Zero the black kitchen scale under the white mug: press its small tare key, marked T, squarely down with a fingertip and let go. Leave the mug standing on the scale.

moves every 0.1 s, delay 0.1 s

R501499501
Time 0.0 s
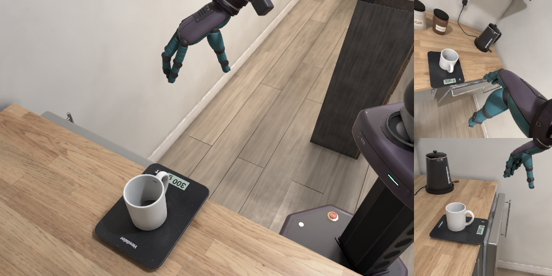C547 R498599391500600500403500474096t515488623i521606624m504606625r487607622l472604602e606523385

Rt507504501i500503499m500501500
Rt537527501i501509496m500509499r500504499
Rt557557487i503525486m500522495r499513495l497504497
R501500500t548581466i505530479m500538483r497528485l494509493
Rt508585454i504527478m500534480r496530480l490516486
Rt485558465m501520484r496520485l491516485
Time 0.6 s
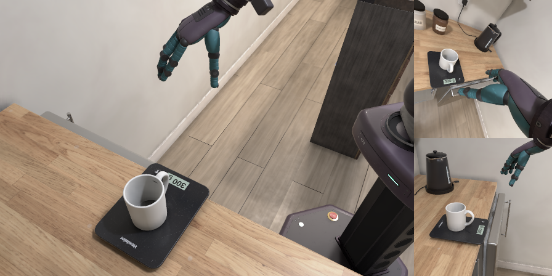C547 R498599391500600500403500474072t575543611i524628612m504632619r486622615l469607601e606523385

Rt480528484i501505495m501508492r498509492l495507493
Rt489508496i501502497m500501499l498502497
Rt494497506i502493506m500476517r501488510l499498501
Rt491489513i502482514m500418518r503439521l502474513
Rt484483516i502477515m501394477r506402492l511434504
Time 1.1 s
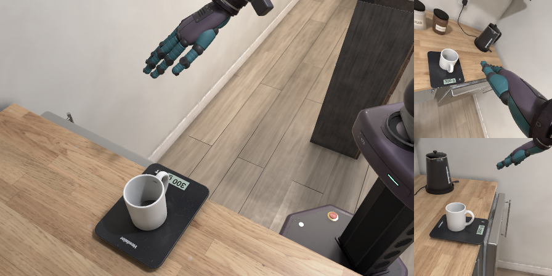C547 R498600391500600500403500474026t558600578i527637604m504645610r483640603l461617592e606523385

Rt478485510i502484509m501424440r506416448l516424470
Rt484489505m501473447r503461440l511453450
Rt492496500i501498500r501495466l507487465
Rt498497500i500499500m500501495
Rt500497501i500502499l501500498
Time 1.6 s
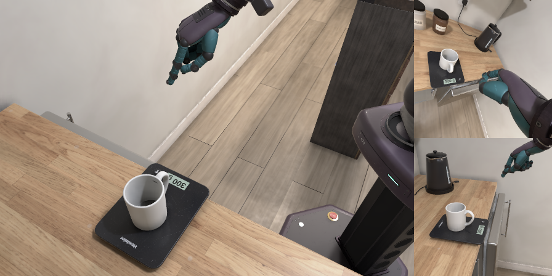C547 R498599391500600500403500474000t534581594i529609623m506540566r490537561l478536559e606523385

R498505497500500499500t500499500i500502498m500500499l501500498
R494514492501500497500t500499500i500504498
R487529485502500495500t499499500l500500498
R482543479502500494500
R480554476502500493500i501504498l500501499
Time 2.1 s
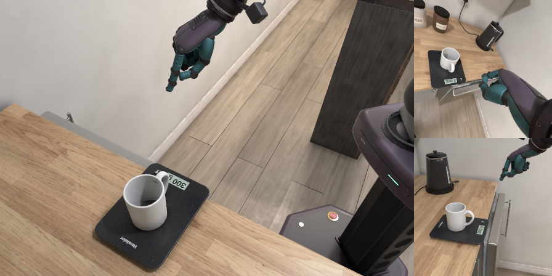C547 R496604388503600501403503474000t533578594i528606624m506540564r490537559l478536556e602524385

R481560477502500494500
R484561481502500496500l500501499
R489561486502500497500
R493555490501500498500
R496547494
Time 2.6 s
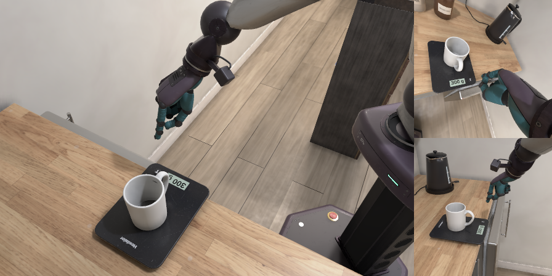C547 R488629379512599504404513474000t533578594i528606624m506540564r490537559l478537555e584530383

R498536497
R500526500
R501516500
hold
hold
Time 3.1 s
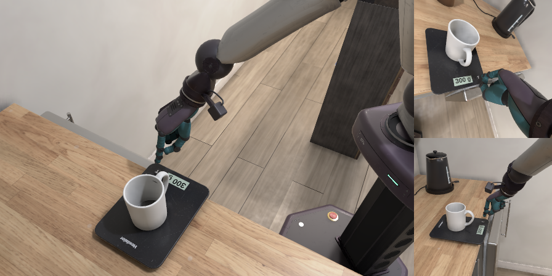C547 R486645378513599504404514475000t533578594i528606624m506540564r490537559l478537555e575535384

hold
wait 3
R501498501
hold
hold
hold
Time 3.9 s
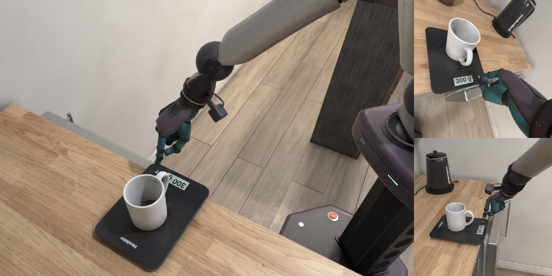C547 R486645378513599504404514475000t533578594i528606624m506540564r490537559l478537555e574535384

R501500501
R500502500
R499504500
R498505499
R498505500
R499505500
R499505500
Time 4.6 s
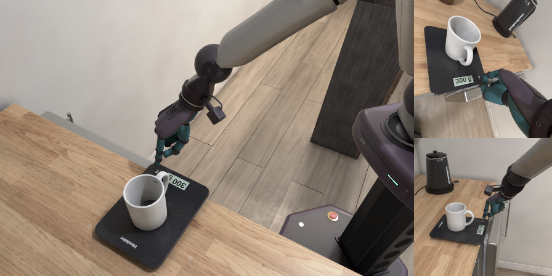C547 R486647378513599504404514475000t533578594i528606624m506540564r490537559l478537555e573536384

R500505500
R500506500
R501506500
R501506500
R501506500
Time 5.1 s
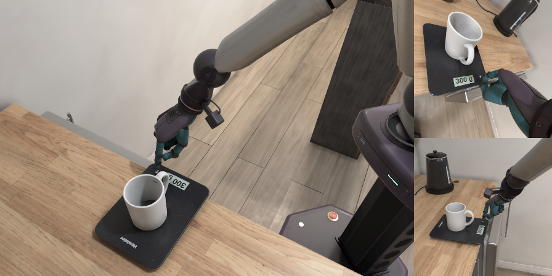C547 R485649377513599504404514475000t533578594i528606624m506540564r490537559l478537555e571537384

R501506500
R501506501
R501505501
R501506501
R501506501
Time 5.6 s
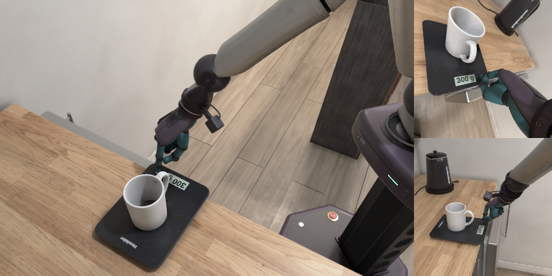C547 R485652377513599504404514474000t533578594i529606624m506540564r490537559l478537555e570538385

R501507501i500504497
R501499500i500505497
Ri500505496
Ri500505495
Ri500505495
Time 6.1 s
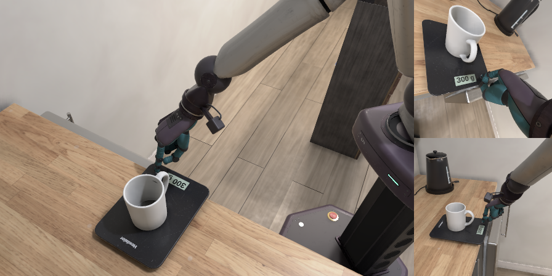C547 R485653377512599504404513474000t533578594i529608623m506540564r490537559l478537555e570539386

Ri500505496
Ri500501498
R501497501i500497502
R501489501i500496503
R501478501i500497503
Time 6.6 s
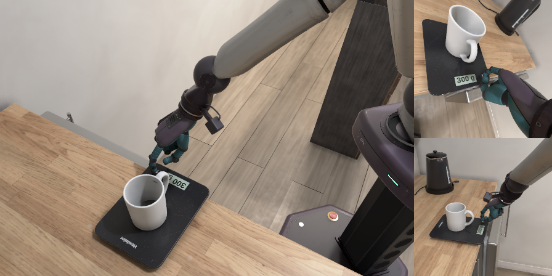C547 R485653377513599504404514474000t533578594i529612618m506540564r490537559l478537555e570539385

R502464501
R505453501i500501501
R510445503i500501500
R516443505
R522448506
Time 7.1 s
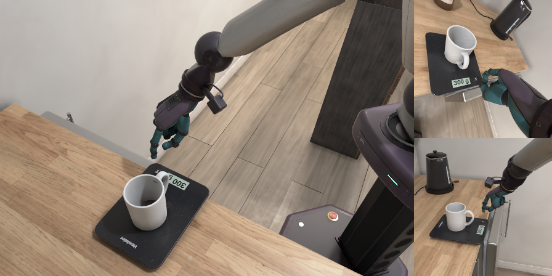C547 R486638378513599504404513474000t533578594i529610621m506540564r490537559l478537555e578533383

R525457507
R523469506
R517480505
R509490503
R504496502
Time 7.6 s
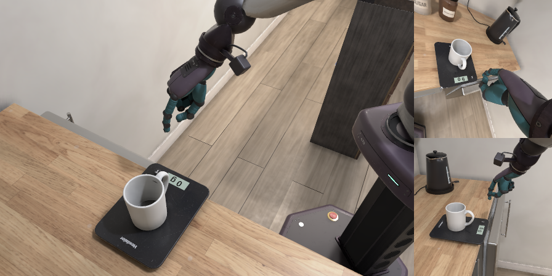C547 R495620380512599504404513475000t533578594i529610621m506540564r490537559l478537555e593526383

hold
hold
hold
hold
hold
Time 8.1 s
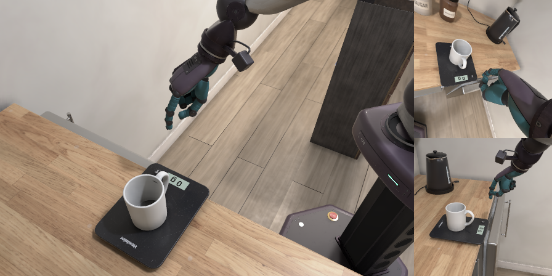C547 R496619380513599504404514475000t533578594i529610621m506540564r490537559l478537555e594526383

hold
hold
hold
hold
hold
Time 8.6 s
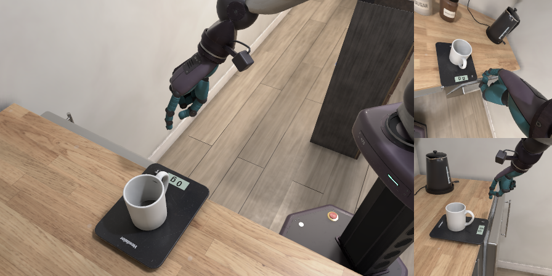C547 R496619380513599504404514475000t533578594i529610621m506540564r490537559l478537555e594526383

done
